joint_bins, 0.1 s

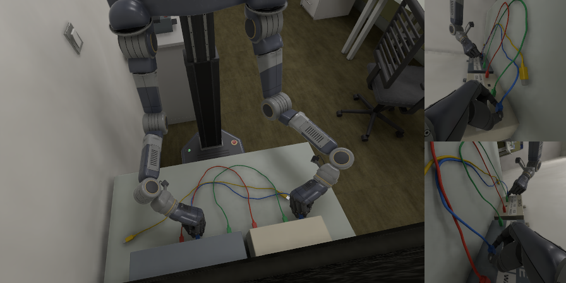R joints 11 29 -8 66 51 -64 -116, 625 -132 57, 65 4 -76, 0 100 5, 2, tips 15 34 124, 16 59 125, 7 45 63, -10 42 56, -22 42 51. L joints 17 36 6 55 51 -80 -136, 628 240 59, 66 -9 -75, 8 100 -5, 2, tips 17 -35 124, 16 -59 125, 7 -45 63, -11 -43 56, -22 -42 51. Torso joints 627. Base. Camera 739 -53 812, -53 4 -84, 17 98 -6

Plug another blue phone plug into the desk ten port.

128 130 128 126 128 128 127 0 128 128 128 128 128 128 128 128 128 128 128 128 128 128 128 128 129 128 127 127 129 128 1 128 128 128 128 128 128 128 128 128 128 128 128 128 128 128 128 128 128 128
